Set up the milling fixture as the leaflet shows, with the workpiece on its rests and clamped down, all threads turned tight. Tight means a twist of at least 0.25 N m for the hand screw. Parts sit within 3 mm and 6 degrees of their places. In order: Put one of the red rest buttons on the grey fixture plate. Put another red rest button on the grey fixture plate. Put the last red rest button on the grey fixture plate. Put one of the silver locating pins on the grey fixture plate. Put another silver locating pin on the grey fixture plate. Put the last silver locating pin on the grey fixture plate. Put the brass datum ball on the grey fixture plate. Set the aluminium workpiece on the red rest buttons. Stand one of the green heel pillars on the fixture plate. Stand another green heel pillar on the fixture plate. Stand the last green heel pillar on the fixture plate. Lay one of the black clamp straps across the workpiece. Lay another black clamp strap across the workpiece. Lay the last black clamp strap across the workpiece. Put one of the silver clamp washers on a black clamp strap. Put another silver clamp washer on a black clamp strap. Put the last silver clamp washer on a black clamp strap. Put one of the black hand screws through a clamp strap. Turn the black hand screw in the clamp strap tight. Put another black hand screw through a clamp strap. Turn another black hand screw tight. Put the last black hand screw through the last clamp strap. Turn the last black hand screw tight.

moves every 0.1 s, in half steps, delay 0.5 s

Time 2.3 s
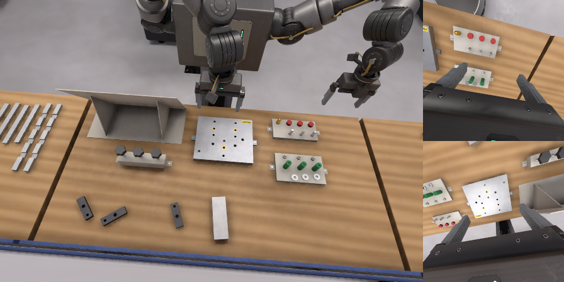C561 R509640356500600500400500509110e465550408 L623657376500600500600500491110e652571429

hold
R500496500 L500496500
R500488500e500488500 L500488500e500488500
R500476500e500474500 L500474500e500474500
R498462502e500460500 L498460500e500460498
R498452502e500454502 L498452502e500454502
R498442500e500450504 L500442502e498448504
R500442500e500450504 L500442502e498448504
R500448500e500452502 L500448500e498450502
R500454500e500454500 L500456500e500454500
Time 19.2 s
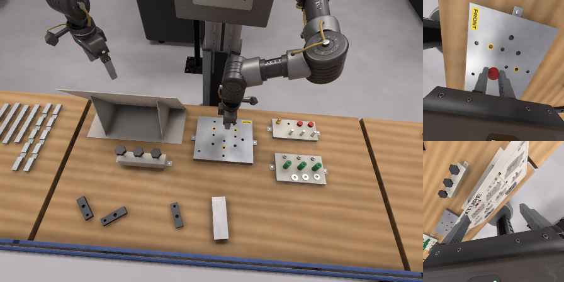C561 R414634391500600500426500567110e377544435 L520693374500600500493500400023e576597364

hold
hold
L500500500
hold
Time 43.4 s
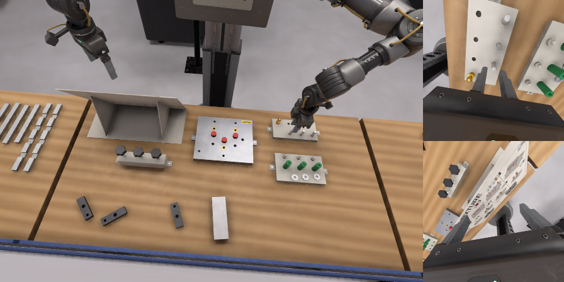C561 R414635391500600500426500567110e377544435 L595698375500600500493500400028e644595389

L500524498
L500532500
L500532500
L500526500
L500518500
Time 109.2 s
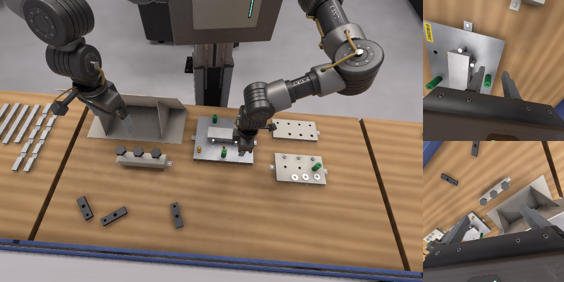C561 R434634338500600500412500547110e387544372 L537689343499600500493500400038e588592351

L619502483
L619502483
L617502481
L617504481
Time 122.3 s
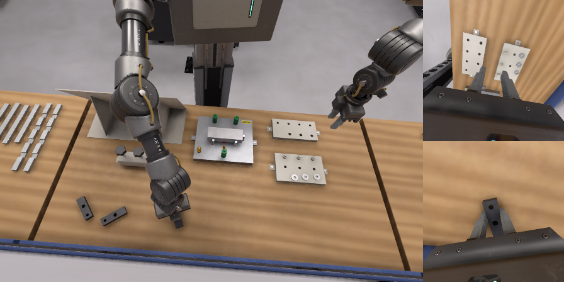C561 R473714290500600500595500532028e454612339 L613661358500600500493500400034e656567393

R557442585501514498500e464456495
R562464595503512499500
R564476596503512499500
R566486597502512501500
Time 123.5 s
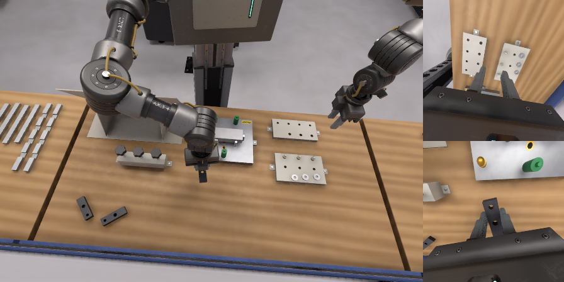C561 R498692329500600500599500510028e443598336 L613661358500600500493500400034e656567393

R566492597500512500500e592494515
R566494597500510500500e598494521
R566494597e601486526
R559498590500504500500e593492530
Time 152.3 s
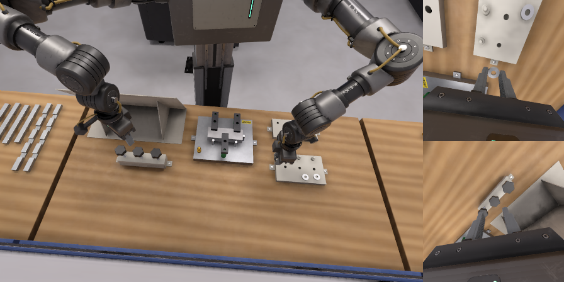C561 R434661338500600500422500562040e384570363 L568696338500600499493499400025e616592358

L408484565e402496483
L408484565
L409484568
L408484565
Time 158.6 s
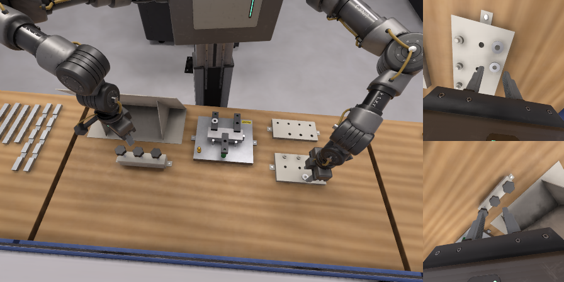C561 R434661338500600500422500562040e384570363 L601704324500600500493500400042e627596364

L500512500
L499522502
L499526502
L500518500
L500510500
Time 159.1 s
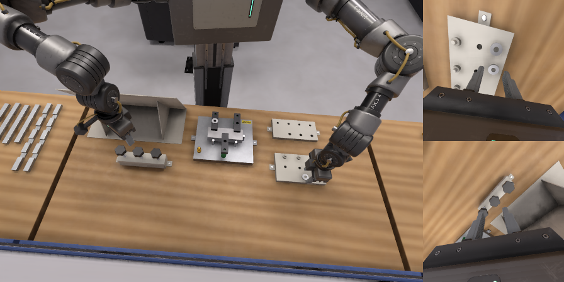C561 R434661338500600500422500562040e384570363 L602705324500600500493500400042e627597364

L500504500
hold
L500500500500500500460
L500500500500500500460
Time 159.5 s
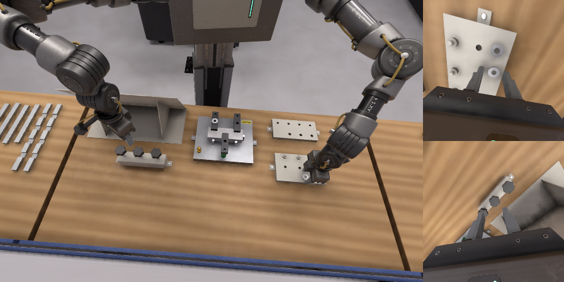C561 R434661338500600500422500562040e384570363 L602709324500600500493500400042e626599364

L500500500500500500460
hold
hold
hold
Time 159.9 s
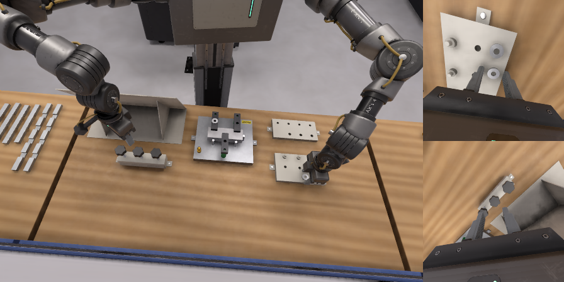C561 R434661338500600500422500562040e384570363 L602710324500600500493500400042e626600364

L491484503
L478468510
L450456520
L427456531
L406460537e474474483
L401466542e463482478
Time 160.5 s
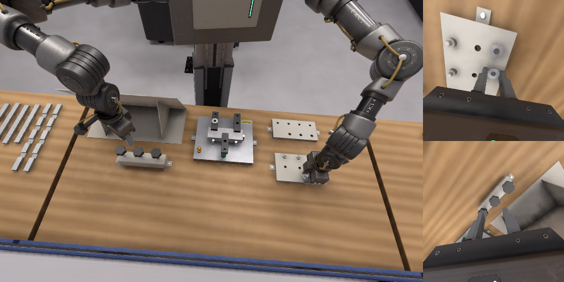C561 R434661338500600500422500562040e384570363 L602710324500600500493500400025e626600364

L398472543e454486475
L399476541
L399476541
L399478541
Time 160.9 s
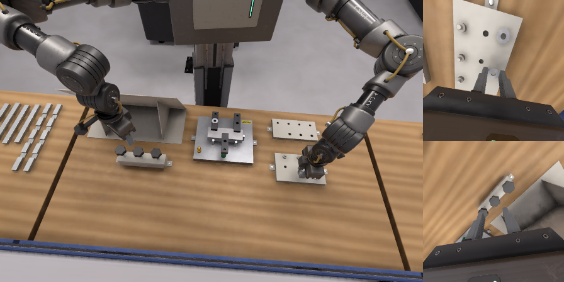C561 R434661338500600500422500562040e384570363 L593703327500600500493500400025e626596363

L398478543
L396478542
L396478542e419492478
L399478541e414488481
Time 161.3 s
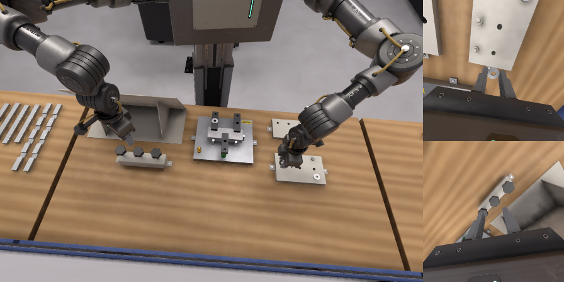C561 R434661338500600500422500562040e384570363 L576698334500600500493500400025e618593359

L399478541
L401482542
L406488539
L422494534
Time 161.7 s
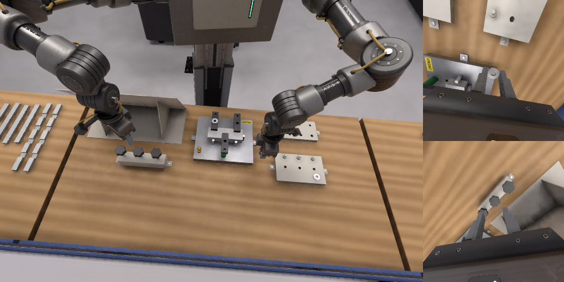C561 R434661338500600500422500562040e384570363 L553692343500600500493500400025e605593354

L445500522
L469504513
L488506505
L495504503
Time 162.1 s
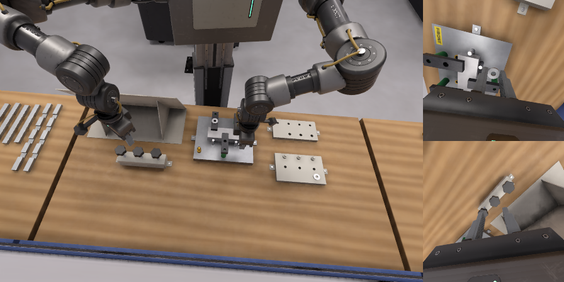C561 R434661338500600500422500562040e384570363 L533688351500600500493500400025e587591350

hold
hold
hold
L500514500
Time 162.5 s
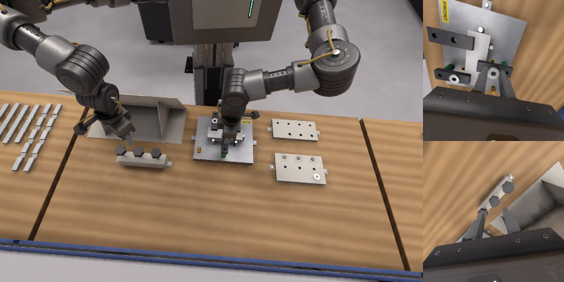C561 R434661338500600500422500562040e384570363 L520688355500600500493500400025e575593350

L500526500
L500528500
L500520500
L500512500
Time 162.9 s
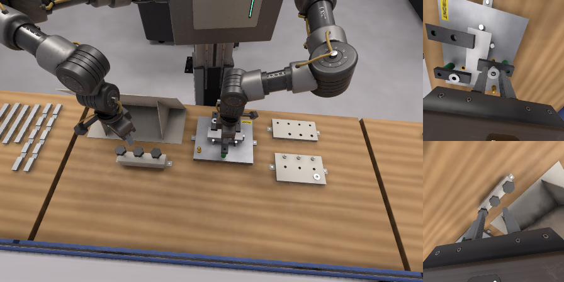C561 R434661338500600500422500562040e384570363 L520689356500600500493500400025e574594350

hold
hold
hold
L500500500500500500513
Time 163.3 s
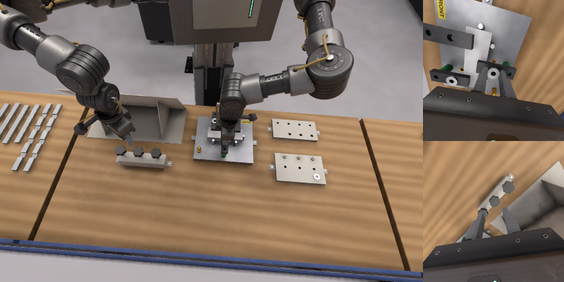C561 R434661338500600500422500562040e384570363 L520692356500600500493500400025e574596351

hold
hold
hold
L502498501500500500504
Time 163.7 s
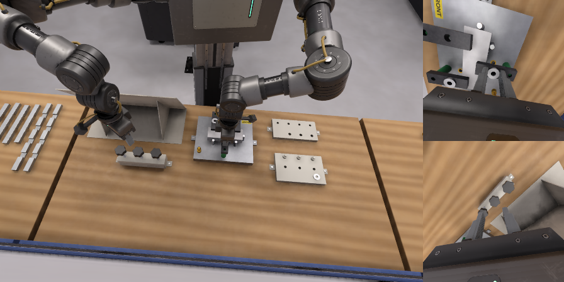C561 R434661338500600499422500562040e384570363 L520694356500600500493500400025e574598351

L504484499
L511472497
L540470487e539468496
L571480476
L594492467
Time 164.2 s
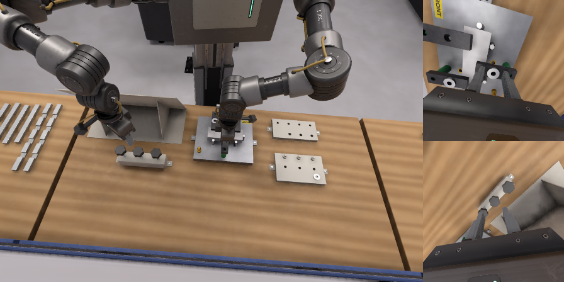C561 R434661338500600500422500562040e384570363 L520694356500600500493500400038e574598351

L604504464
L609512461
L611516462
L608518463e590494520
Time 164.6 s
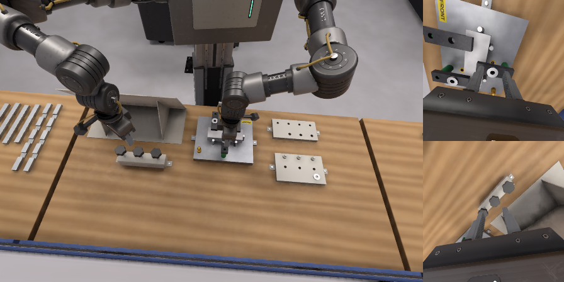C561 R434661338500600500422500562040e384570363 L522690355500600500492500400042e577594350

L606518463
L606518463
L609516461
L608520463
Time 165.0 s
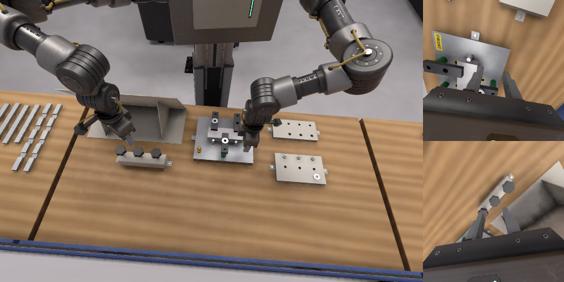C561 R434661338500600500422500562040e384570363 L542690348500600500493500400042e595592352

L606518463
L606518463e555502530
L606518463e546496527
L606522463
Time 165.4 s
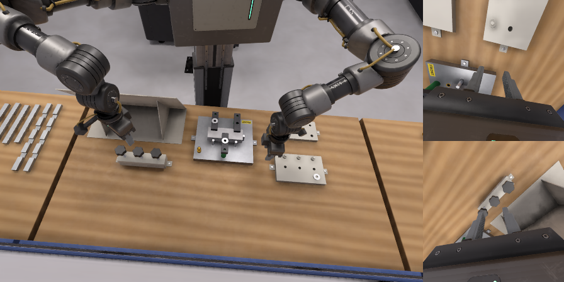C561 R434661338500600500422500562040e383571363 L563693341500600500492500400042e613592357

L606524465
L596524468
L583524470
L555522480
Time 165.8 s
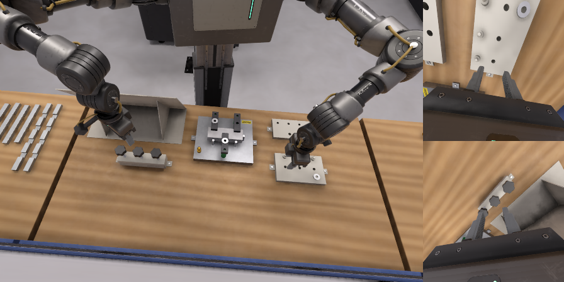C561 R434661338500600500422500562040e384571363 L585697334500600500492500400042e626593363

L528518490
L512510495
L507506498
L503502499
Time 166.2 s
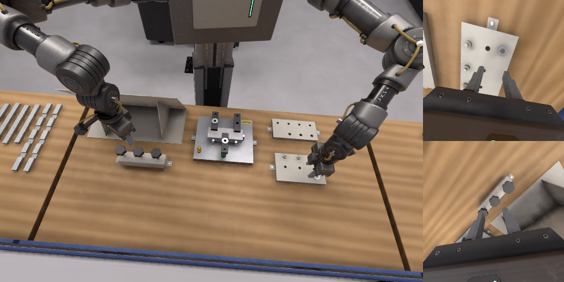C561 R434661338500600500422500562040e384570363 L605701327500600500492500400042e632594367

hold
hold
hold
hold
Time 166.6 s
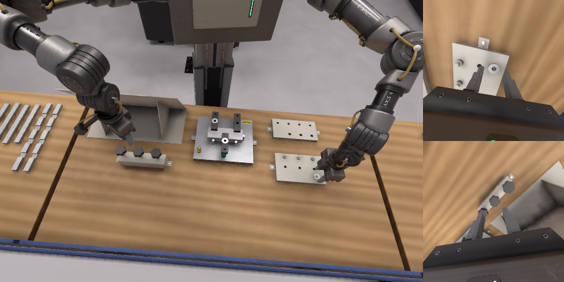C561 R434661338500600500422500562040e384570363 L613705324500600500493500400042e633597368

hold
hold
L497500501
hold
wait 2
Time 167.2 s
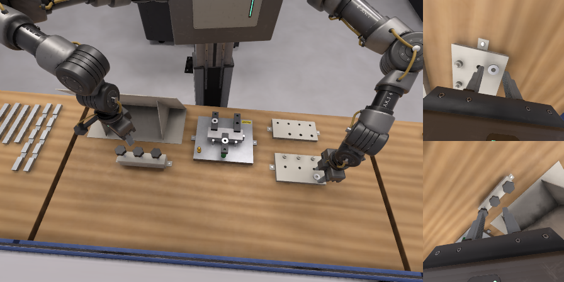C561 R434661338500600500422500562040e384570363 L613705324500600500493500400042e633597368

L502510501
L502520501
L500524500
L498518499
L500510500
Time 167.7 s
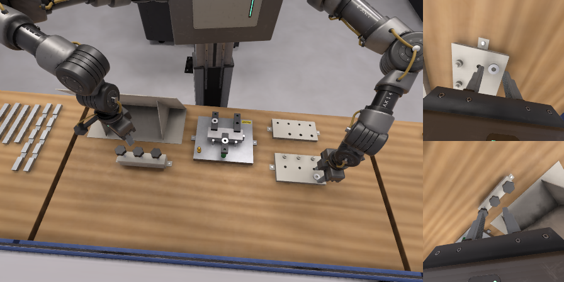C561 R434661338500600500422500562040e384570363 L613705324500600500493500400042e633597368

hold
hold
L500500500500500500460
L500500500500500500460
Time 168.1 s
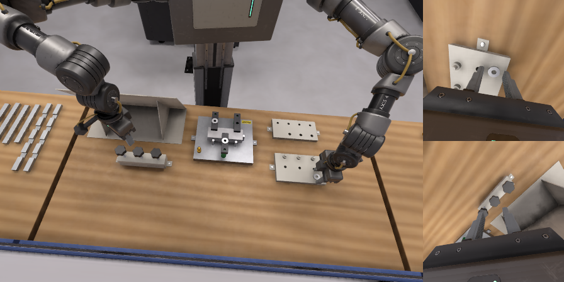C561 R434661338500600500422500562040e384570363 L613709324500600500492500400042e632599368

L500500500500500500460
L500500500500500500462
hold
hold
hold
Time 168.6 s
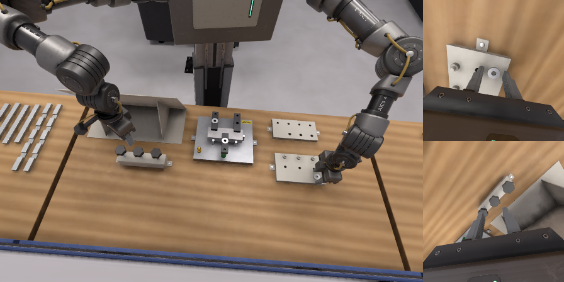C561 R434661338500600500422500562040e384570363 L613710324500600500493500400042e631600368

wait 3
L491482508
L477464518
L449454534e513460504
L425456552
L408462563
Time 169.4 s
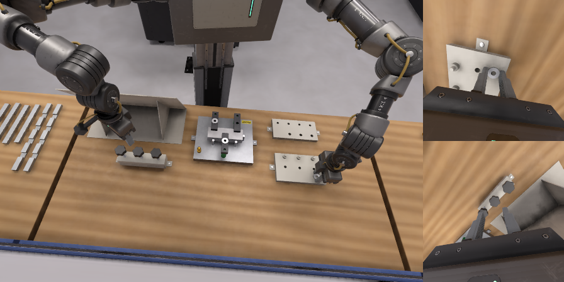C561 R434661338500600500422500562040e384570363 L613710324500600500492500400025e631600368

L403468566
L401474567
L403476568e466490476
L403478568
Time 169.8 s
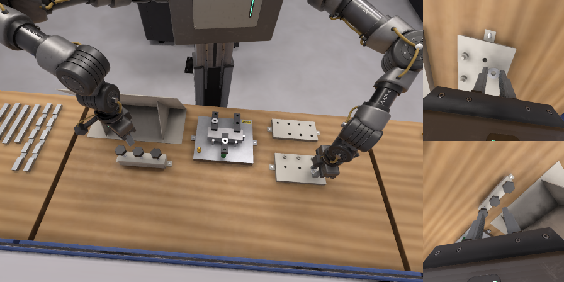C561 R434661338500600500422500562040e384570363 L607704328500600499493499400025e633596368

L403478568
L400478569
L400478569
L401478567
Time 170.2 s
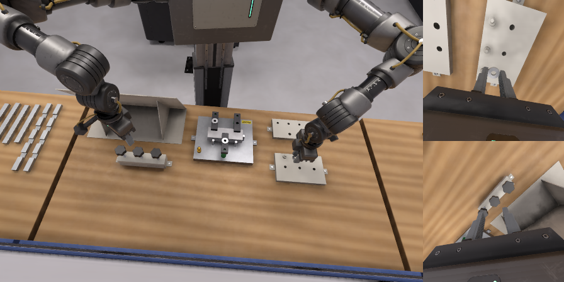C561 R434661338500600500422500562040e384570363 L588697341500600499493499400025e632593367

L403478568e407496464
L400480569e391494465
L403482568
L408486563
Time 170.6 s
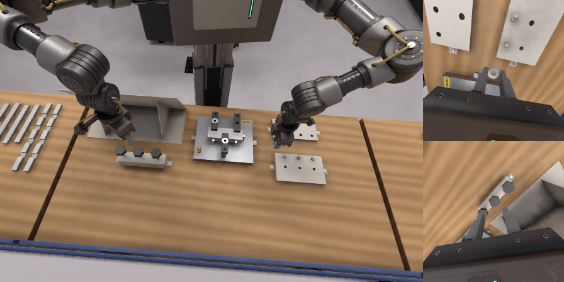C561 R434661338500600500422500562040e384570363 L568693354500600499493499400025e622592361

L421492557
L444500539
L467506523
L486506510
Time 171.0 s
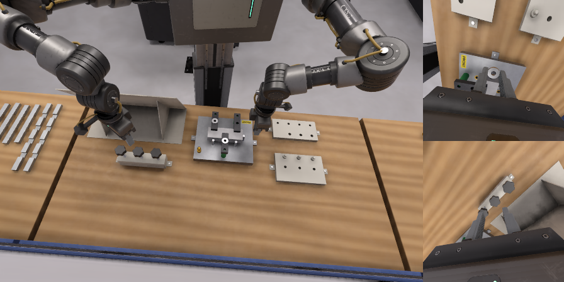C561 R434661338500600500422500562040e384570363 L549689367500600500493500400025e603592353

L494506506
hold
hold
hold
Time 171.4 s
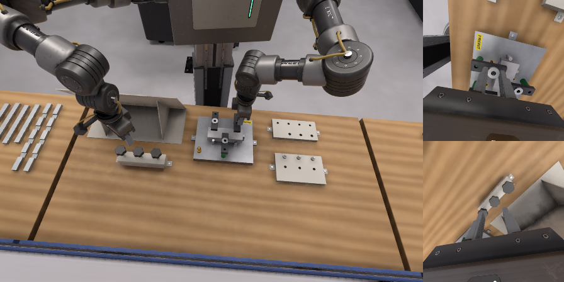C561 R434661338500600500422500562040e384570363 L534688377500600500492500400025e583593350

L501512498
L503524499
L503528499
L502522501
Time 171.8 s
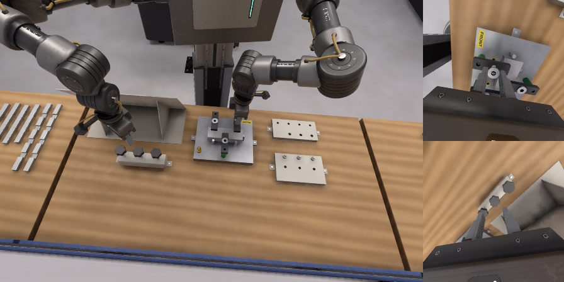C561 R434661338500600500422500562040e384570363 L533689378500600500493500400025e580594350

hold
hold
L498500499
hold
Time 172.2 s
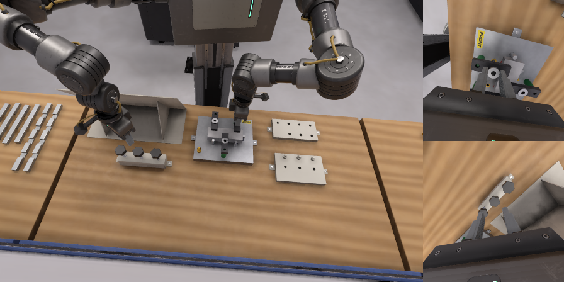C561 R434661338500600500422500562040e384570363 L533692378500600500492500400025e581596351

hold
R508506501500514500514 L500500500500500500513
R518514502500532500500 L503498499
R531524502500554500500 L507480498
